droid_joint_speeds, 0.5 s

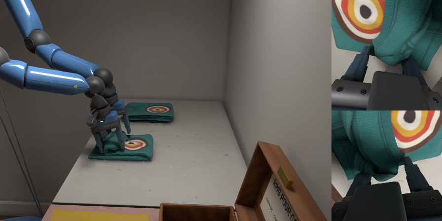R joints -16 17 62 -5 -64 -73, 564 -96 45, 26 0 -97, 97 1 26, 65. L joints -22 21 56 -6 -63 -66, 567 44 45, 26 0 -97, -97 0 -26, 65. Torso joints 833. Base. Camera 788 -1250 580, -3 95 -32, 100 4 2

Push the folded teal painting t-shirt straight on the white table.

[0.00, 0.00, 0.01, 0.00, 0.00, 0.00, 0.31, 0.00, 0.00, 0.01, 0.00, 0.00, 0.00, 0.31, 0.000, 0.000, 0.000, 0.000]
